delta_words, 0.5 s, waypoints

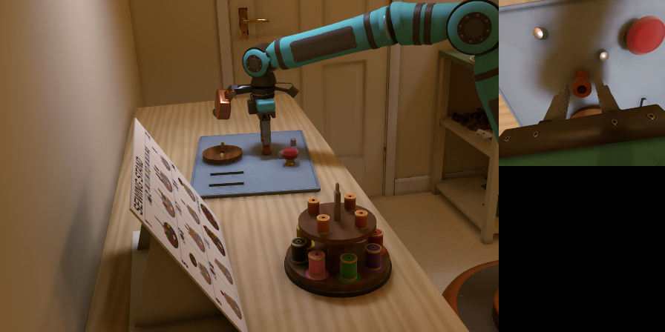R 14 543 1488, 0 100 -1, 13 -1 -99, 42. Camera 601, -2 39 92, 100 6 0

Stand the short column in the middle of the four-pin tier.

R near 1 close 20
